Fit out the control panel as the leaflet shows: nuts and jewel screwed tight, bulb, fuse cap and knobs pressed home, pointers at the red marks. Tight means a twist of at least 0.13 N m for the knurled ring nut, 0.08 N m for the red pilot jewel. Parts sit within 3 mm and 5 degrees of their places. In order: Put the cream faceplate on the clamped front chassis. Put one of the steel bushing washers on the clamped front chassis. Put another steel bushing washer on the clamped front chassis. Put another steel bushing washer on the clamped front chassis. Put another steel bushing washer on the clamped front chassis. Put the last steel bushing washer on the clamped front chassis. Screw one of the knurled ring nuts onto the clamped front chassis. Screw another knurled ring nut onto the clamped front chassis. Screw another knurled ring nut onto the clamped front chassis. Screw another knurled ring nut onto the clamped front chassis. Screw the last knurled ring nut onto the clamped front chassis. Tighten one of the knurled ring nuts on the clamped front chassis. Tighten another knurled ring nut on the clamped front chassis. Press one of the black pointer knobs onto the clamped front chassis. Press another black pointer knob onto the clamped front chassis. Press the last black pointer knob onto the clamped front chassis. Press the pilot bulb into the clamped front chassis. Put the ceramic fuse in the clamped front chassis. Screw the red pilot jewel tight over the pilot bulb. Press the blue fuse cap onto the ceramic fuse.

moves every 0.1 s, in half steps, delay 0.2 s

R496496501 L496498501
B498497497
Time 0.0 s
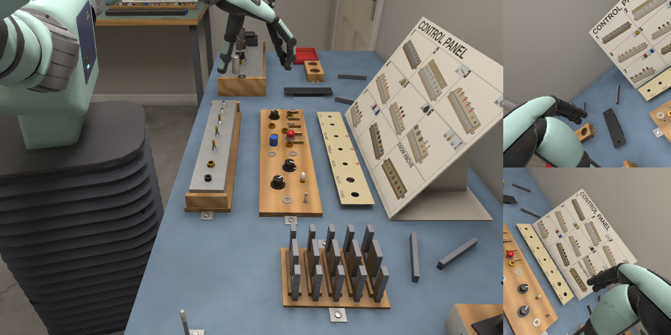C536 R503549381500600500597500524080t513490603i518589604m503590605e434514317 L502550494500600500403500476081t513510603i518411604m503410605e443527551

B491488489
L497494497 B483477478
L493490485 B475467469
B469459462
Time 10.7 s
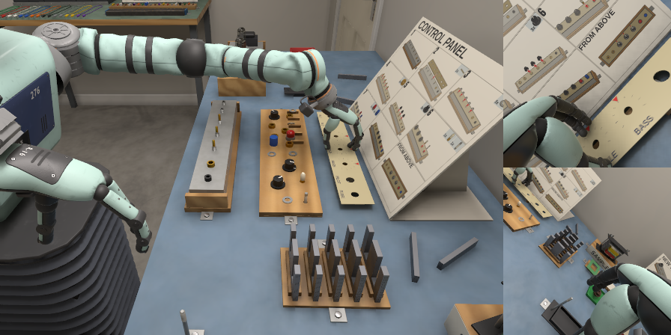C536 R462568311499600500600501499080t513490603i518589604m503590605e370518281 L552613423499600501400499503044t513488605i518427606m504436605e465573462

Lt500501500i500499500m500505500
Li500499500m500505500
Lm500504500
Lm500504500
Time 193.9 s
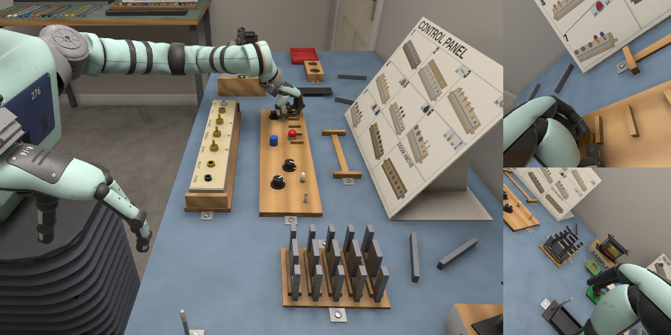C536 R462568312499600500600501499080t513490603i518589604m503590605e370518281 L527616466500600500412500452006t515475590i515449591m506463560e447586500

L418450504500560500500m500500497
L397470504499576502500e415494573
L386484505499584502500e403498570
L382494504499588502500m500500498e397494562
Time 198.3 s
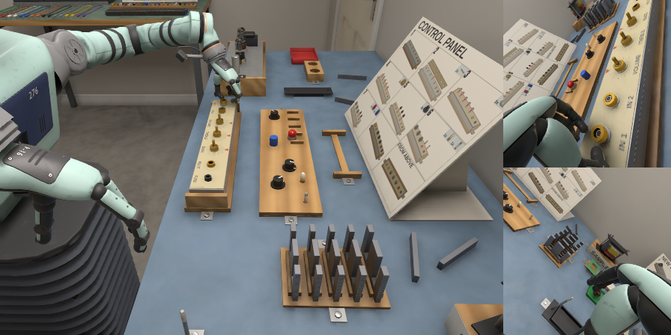C536 R461568312500600500600500499080t513490603i518589604m503590605e371518281 L484606471500600500421500561013t516479591i514443592m506464562e410580526

L481494451
L521496464i501506498
L547498503
L549498539e519518491
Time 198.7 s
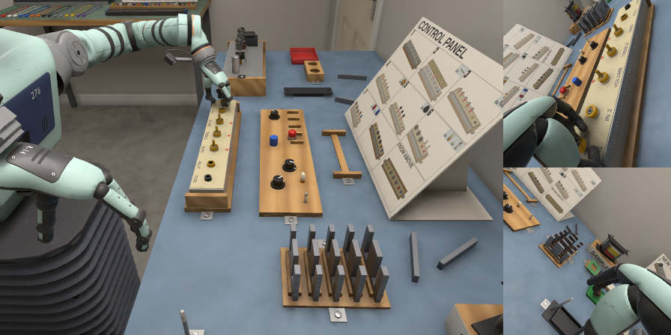C536 R461568312500600500600500499080t513490603i518589604m503590605e370518281 L479606464500600501421500561012t514478591i514442592m506464562e407577527

L513498549e484506504
L476500539t494494498i500499500e459494513
L451500498t498497499
L446496462
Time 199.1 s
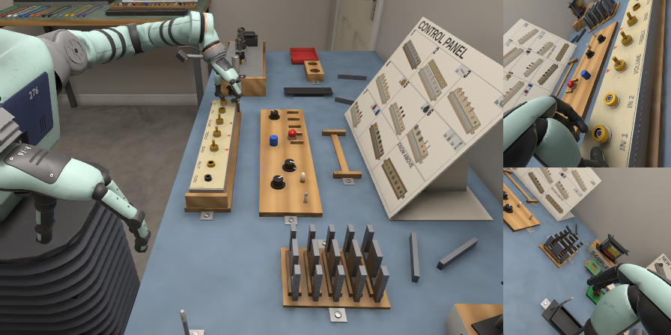C536 R462568312499600500600501499080t513490603i518589604m503590605e371518281 L484606471500600500421500561013t515479591i514444591m506464562e410579526

L481496451t499500500
L522496465i501507499
L547496503
L550498537i500501500
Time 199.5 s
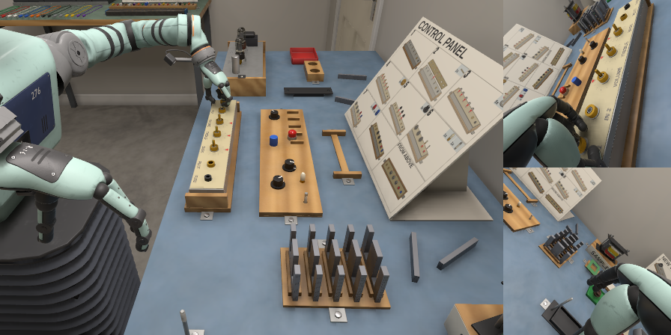C536 R461568312500600500600500499080t513490603i518589604m503590605e370518281 L479606464500600501421500561012t514478590i514442591m506464562e406577527

L513498548
L477500537t493494498e459494513
L451500498e459492511
L448496462t500499500
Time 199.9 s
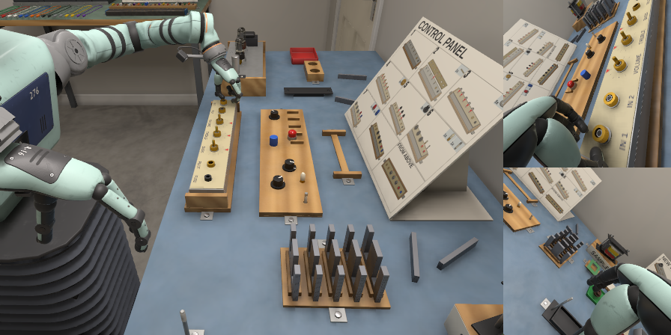C536 R462568312499600500600501499080t513490603i518589604m503590605e371518281 L484606471500600500421500561013t515479591i514444591m506464562e410578526

L481494451
L521496464i501507498
L547498503i500502500
L550498537
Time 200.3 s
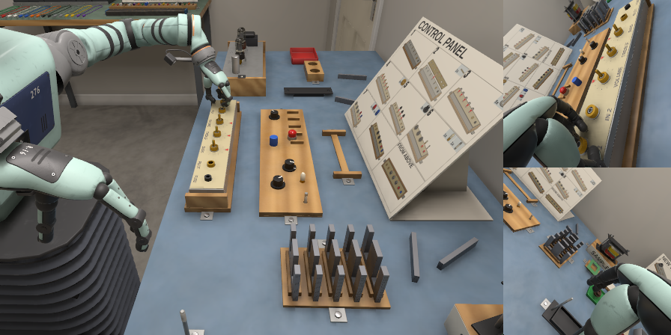C536 R461568312500600500600500499080t513490603i518589604m503590605e371517281 L479606464500600501421500561012t514478591i514443592m506464562e406576528

L513498549i500499500
L478502540t493495498
L452500499t496498499e461488512
L448496462t499499499
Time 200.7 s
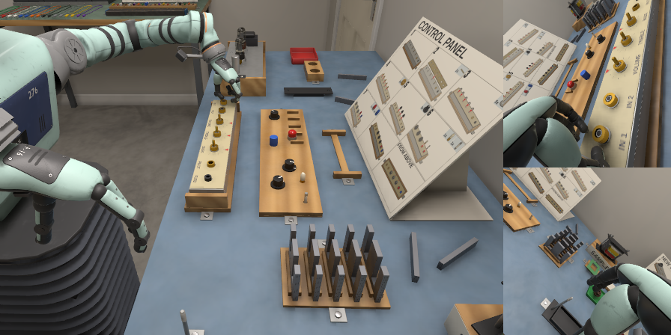C536 R461568312500600500600500499080t513490603i518589604m503590605e371517281 L484606471500600500421500561013t516479591i514443592m506464562e409577527

L481496451t499500500
L521494464i501507498
L547496503i500502500
L549498539
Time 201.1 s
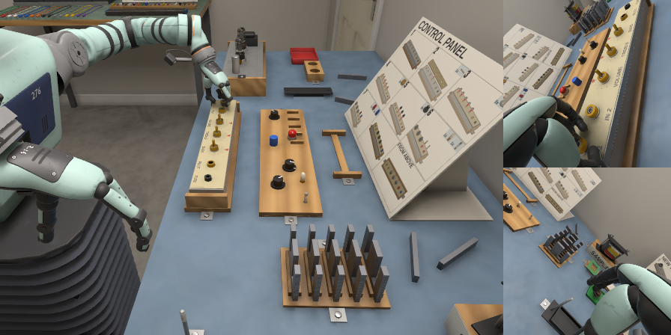C536 R461568312500600500600500499080t513490603i518589604m503590605e370518281 L479606464500600501421500561012t514478590i514442592m506464562e406575528

L513500548
L478504540t493495498e457494513
L452500501t497497499
L448494462t499499500
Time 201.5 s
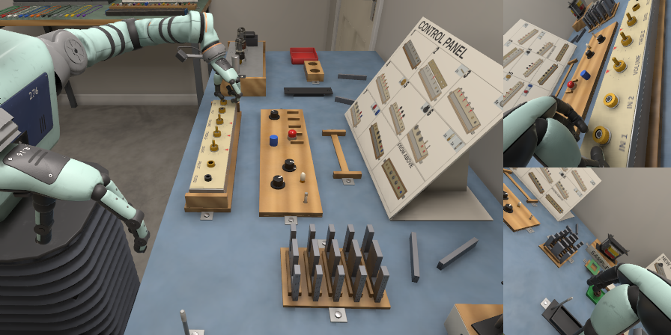C536 R462568312499600500600501499080t513490603i518589604m503590605e371518281 L484606471500600500421500561013t516479591i514443592m506464562e409576527

L481496451
L521496464i501507498
L547496503i500502499
L550498537
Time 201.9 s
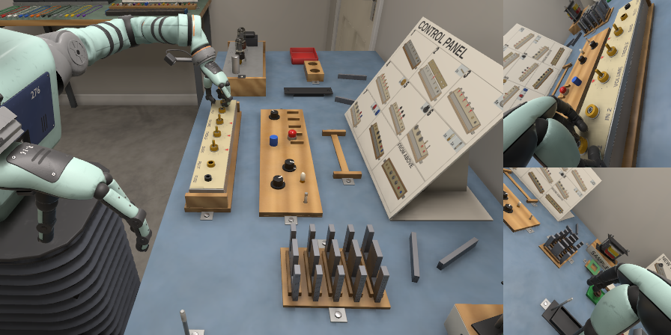C536 R461568312500600500600500499080t513490603i518589604m503590605e371517281 L479606464500600501421500561012t514478591i514442592m506464562e406574528

L516500544
L484504535t493495498
L454500499t496497498
L443494467t499499499e475486507
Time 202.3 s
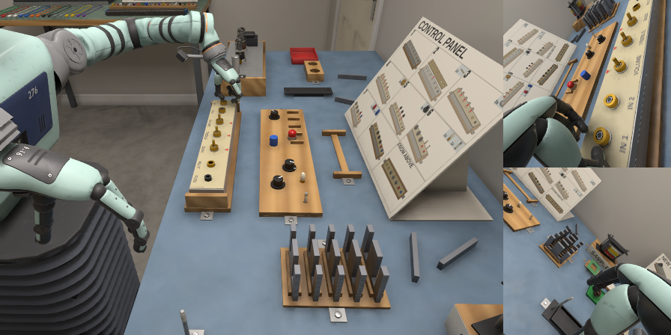C536 R461568312500600500600500499080t513490603i518589604m503590605e371517281 L485606470500600500421500561013t516479591i514444591m506464562e410575527

L472494459t499500500i500501500
L512496472
L545498504
L555498532499496502500
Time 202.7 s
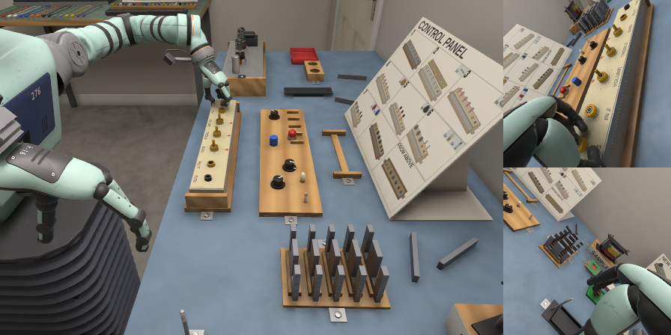C536 R461568312500600500600500499080t513490603i518589604m503590605e370518281 L478606465500600501421500561012t514478590i514443592m506464562e406573528

L523498538500470500500
L488500528501442498500t495496498
L474500503501424498500e484460506
L476500481500418500500t500499500e525488493
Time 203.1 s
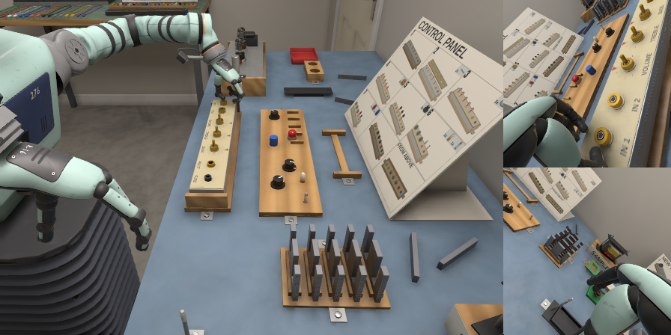C536 R462568312499600500600501499080t513490603i518589604m503590605e371518281 L485607471499600500412499547013t515479591i514443592m506464562e409573527

L488498482501446498500
L498496493501482498500
hold
hold
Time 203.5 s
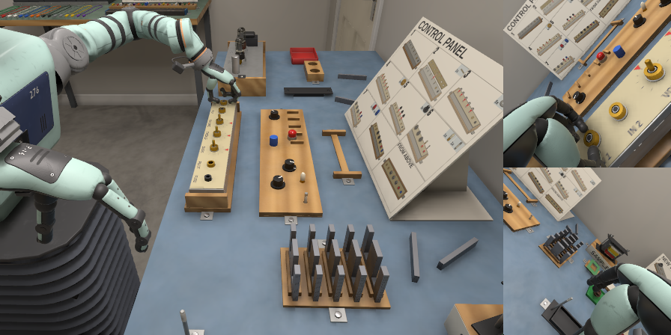C536 R462568311499600500600501499080t513490603i518589604m503590605e371517281 L482607468500600501400500503012t514478591i514443592m506464562e411568527

Lt500498500i500503500
Lt500496500i500505500
Lt500496500
Lt500497500i500505500
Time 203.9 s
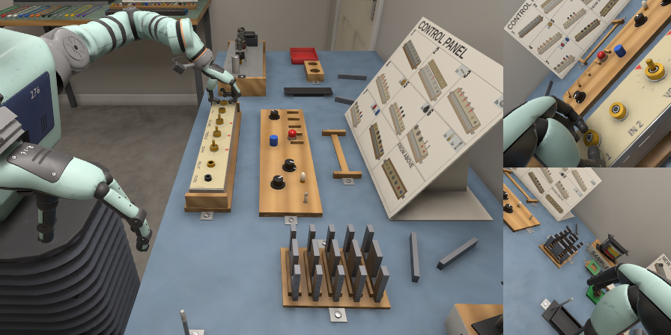C536 R462568312499600500600501499080t513490603i518589604m503590605e371517281 L482607468500600500400500503010t514477591i514445592m506464562e411568527

Lt500502500i501505500
Lt500499498i500503498
Lt501492496i502508495m500500498
Lt502485492i503513491m500500497
Lt502484492i503514491
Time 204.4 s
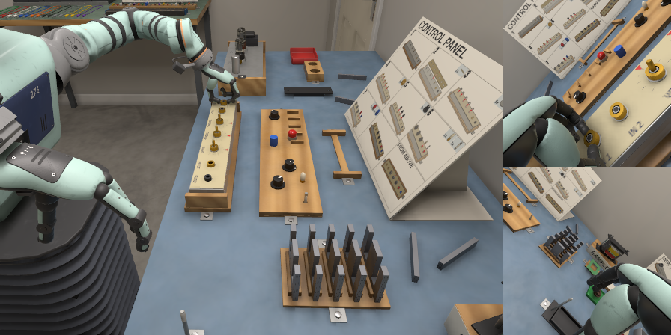C536 R462568312499600500600501499080t513490603i518589604m503590605e371517281 L482607468500600500400500503007t514476591i515449592m506464562e411568527

Lt502483492i503516491m500500497
Lm500500497
hold
Li503516490m500500497
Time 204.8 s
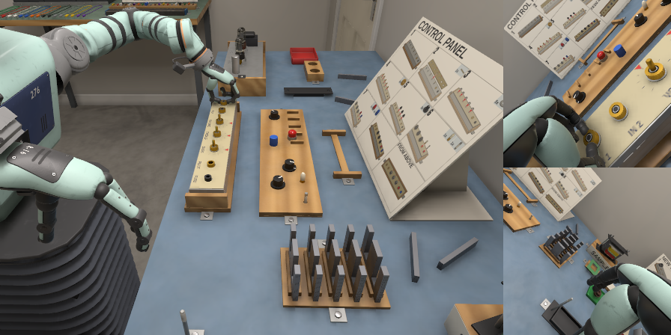C536 R462568312499600500600501499080t513490603i518589604m503590605e371517281 L482607468500600500400500503005t514474590i515449591m506464559e411568527

L498498499500508500500
L498498499500516500500
L498498499500524500500m500500498
L498498499500532500500
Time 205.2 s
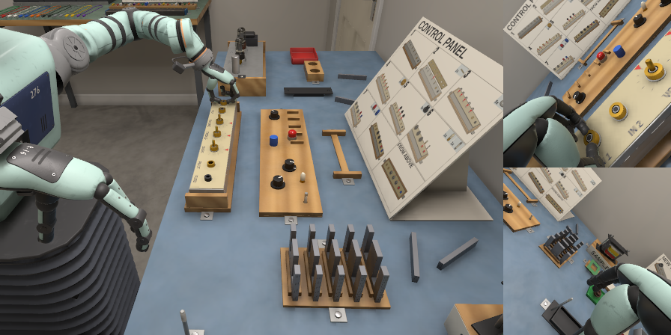C536 R462568312499600500600501499080t513490603i518589604m503590605e371517281 L482607468500600500400500506005t514474590i515450592m506463555e410568527

L499498498500536500500
L497498497500536500500m500499499
L497498497500536500500
L497498497500538500500
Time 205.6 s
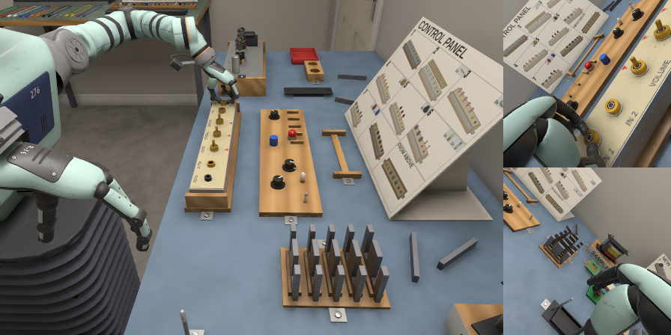C536 R462568312499600500600501499080t513490603i518589604m503590605e371517281 L482607468500600500404500528005t515474590i515450592m506463554e408568528

L495498495500538500500
L493498494500536500500
L493498494500536500500
L492498491502538501500e516530494
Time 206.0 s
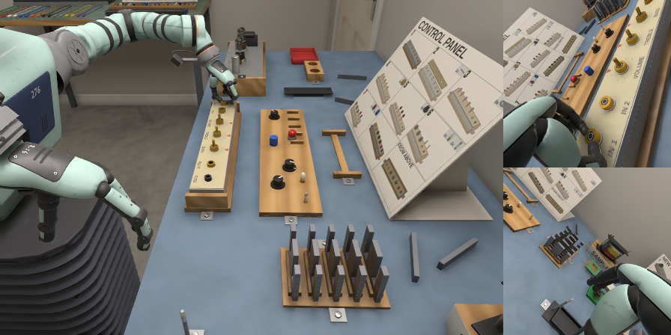C536 R462568312499600500600501499080t513490603i518589604m503590605e371517281 L483607468500600500415500553005t517474591i515449592m506463553e407570528

L490498491502538501500
L490498491499538502500
L488498490501538502500
L486498490502536501500
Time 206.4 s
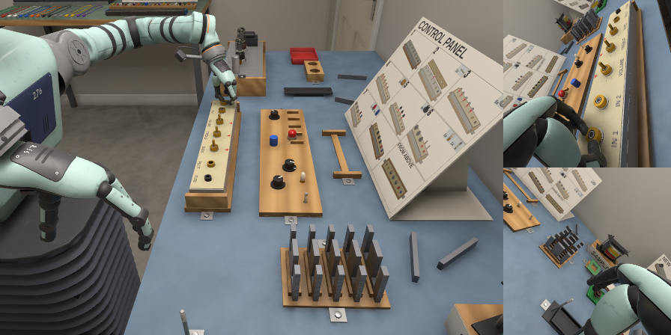C536 R462568312499600500600501499080t513490603i518589604m503590605e370518281 L483607469500600500433500574004t517472590i515449592m506463553e409575527

L484498489500526500500
L484498489502516501500
L482498489502512501500
L482498489502512501500
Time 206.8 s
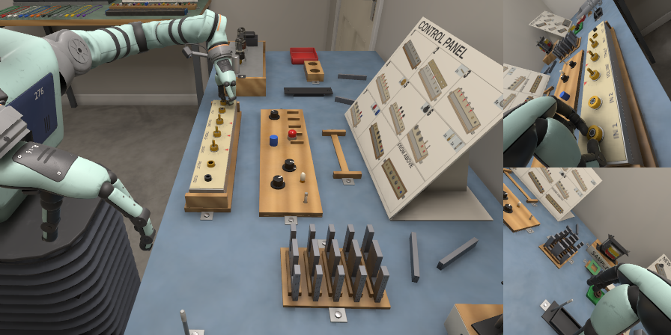C536 R462568312499600500600501499080t513490603i518589604m503590605e370518281 L484607469500600499452501588003t517472590i515449592m506463553e412578526

hold
hold
hold
L482498491500502500500t502491495i503513492
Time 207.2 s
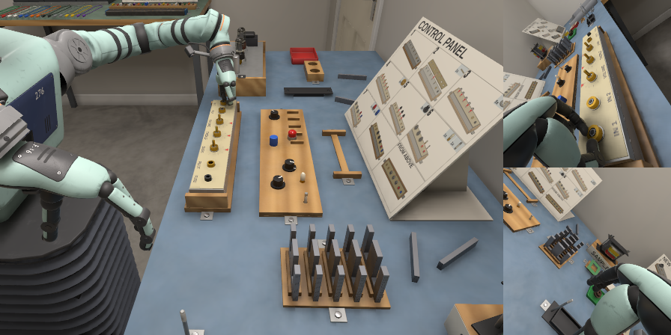C536 R462568312499600500600501499080t513490603i518589604m503590605e370518282 L484607469500600500458500591002t515470590i515450592m506463553e414578525

L484498491500498500500t501497499i501505498
L484498491502472501500t500501500i500499500
L483498493502442501500t500502500
L485498494500430500500t501503500i500498500e470470512
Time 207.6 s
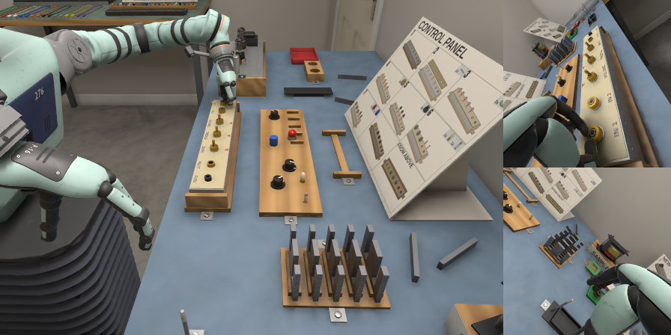C536 R462568312499600500600501499080t513490603i518589604m503590605e370518282 L484607469500600500454500589001t514470590i515450592m506463553e413578525

L492498498500428500500t502502500i500499499e479468509
L498500499500428500500t501505501i499496499m500500501e493466502
L499500502501428498500t501507500i500495498m500501505
L498498501501428498500t501508501m500500505
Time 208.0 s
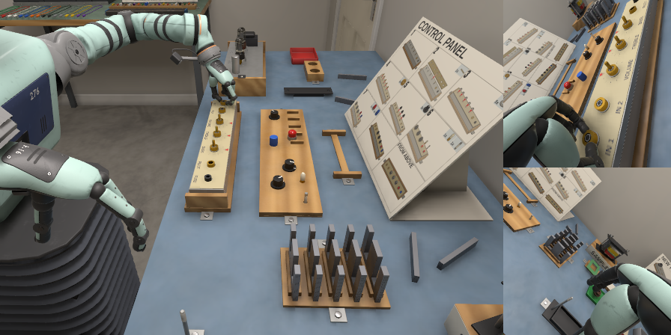C536 R461568312500600500600500499080t513490603i518589604m503590605e370518281 L482607468499600500415499553007t514474590i514445593m506463553e407571528

L496496501500432500500t500503500m500500505
L498496499500458500500i500500501m499500505
L498496499i500501501
Lt500499500m500500503
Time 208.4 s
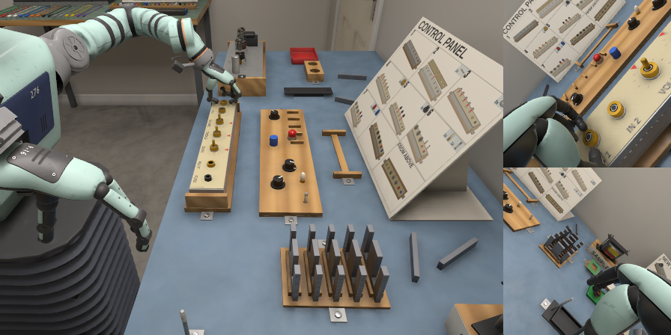C536 R462568312499600500600501499080t513490603i518589604m503590605e371517281 L482607468499600500400499505016t514481590i514441591m506463558e410566527

hold
Lt500497500i500503500
L498498499501500498500t500495500i500505500
Li500505500
Li501505500
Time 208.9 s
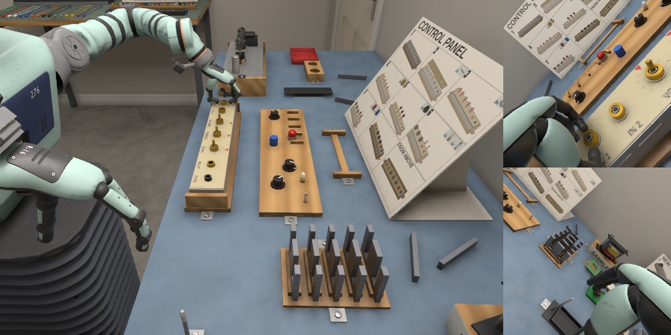C536 R462568312500600500600500499080t513490603i518589604m503590605e371517281 L482607468499600500400499503014t514479590i514442592m505463562e411566527

Li501505500
Lt501498500i501505500
Lt500499499i500503498
L498498499500508500500t501493496i502509494m500500498
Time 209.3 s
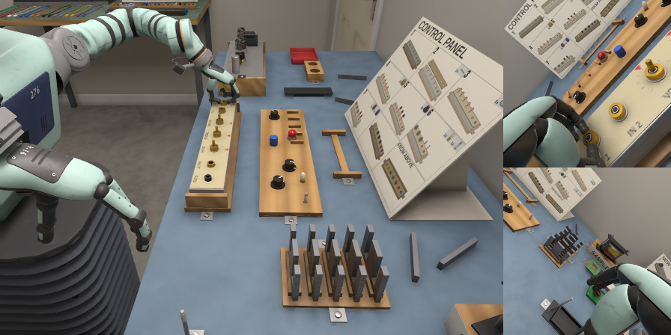C536 R462568312499600500600501499080t513490603i518589604m503590605e371517281 L482607468500600500400500503007t514475591i515448592m506463562e411566527

L498498499500516500500t502486493i503514490m500500497
L496496499500524500500t502485492i503515490
L496496499500532500500t501484492i503517490m500500497
L497496497500536500500t501484492e488510505
